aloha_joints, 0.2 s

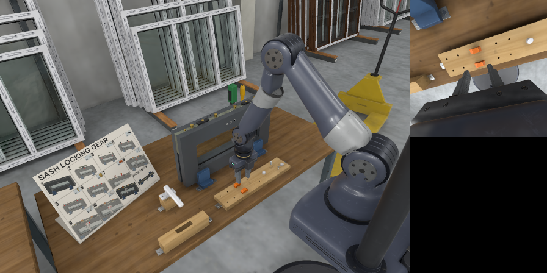R joints -12 55 99 0 26 11, 453 83 837, -1 0 -100, 0 -100 0, 41. Torso joints 588. Base. Camera -145 659 1629, 68 -46 -57, -59 -81 -6
[-0.205, 0.962, 1.725, 0.004, 0.459, 0.200, 0.38, 0.588, 0.000, 0.000, 0.000]

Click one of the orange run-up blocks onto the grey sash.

[-0.204, 1.036, 1.724, 0.004, 0.384, 0.198, 0.38, 0.588, 0.000, 0.000, 0.000]
